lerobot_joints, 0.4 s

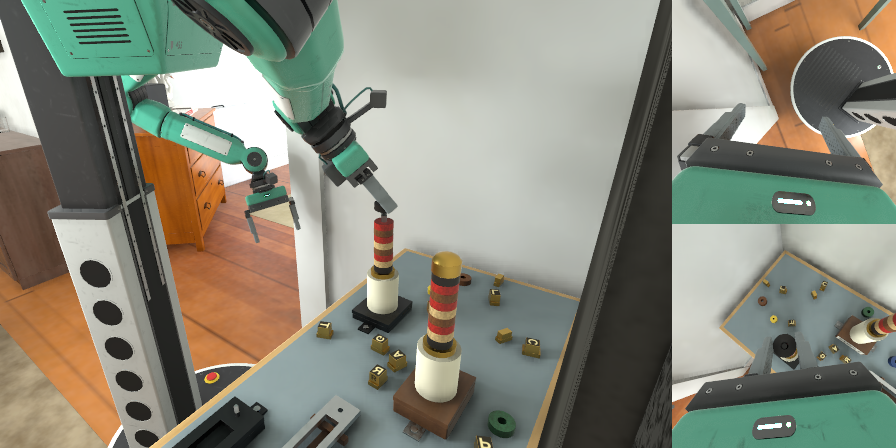R joints 71 37 -116 127 14 -73 -83, 461 -104 1013, 59 15 -79, 26 -97 1, 33. L joints -49 4 8 113 34 -51 97, 166 264 777, 29 -28 -92, -88 -46 -14, 110. Torso joints 862. Base. Camera 451 -747 1254, -11 91 -40, 99 10 -3
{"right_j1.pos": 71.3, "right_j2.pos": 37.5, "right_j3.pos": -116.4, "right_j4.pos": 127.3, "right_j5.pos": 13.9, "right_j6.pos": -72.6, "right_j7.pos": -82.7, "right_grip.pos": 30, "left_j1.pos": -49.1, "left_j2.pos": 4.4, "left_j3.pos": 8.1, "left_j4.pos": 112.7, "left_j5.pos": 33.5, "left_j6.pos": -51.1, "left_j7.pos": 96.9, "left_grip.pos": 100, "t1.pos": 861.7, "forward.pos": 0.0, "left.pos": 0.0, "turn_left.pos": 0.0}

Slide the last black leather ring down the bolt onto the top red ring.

{"right_j1.pos": 68.3, "right_j2.pos": 37.5, "right_j3.pos": -117.6, "right_j4.pos": 126.9, "right_j5.pos": 6.0, "right_j6.pos": -73.7, "right_j7.pos": -80.3, "right_grip.pos": 0, "left_j1.pos": -49.1, "left_j2.pos": 4.4, "left_j3.pos": 8.1, "left_j4.pos": 112.6, "left_j5.pos": 33.5, "left_j6.pos": -51.1, "left_j7.pos": 96.9, "left_grip.pos": 100, "t1.pos": 861.7, "forward.pos": 0.0, "left.pos": 0.0, "turn_left.pos": 0.0}
